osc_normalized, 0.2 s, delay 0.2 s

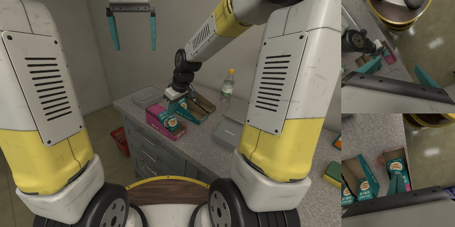R 531 -16 117, 22 22 -95, -70 71 0, 2. L 502 104 406, 0 0 -100, 0 100 0, 110. Camera -48 -2 509, 82 -2 -57, -2 -100 0

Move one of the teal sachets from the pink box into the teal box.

[0.073, -0.078, 0.184, 0.016, -0.019, -0.002, 0.95, -0.003, 0.001, 0.001, 0.000, 0.000, 0.000, -1.00]
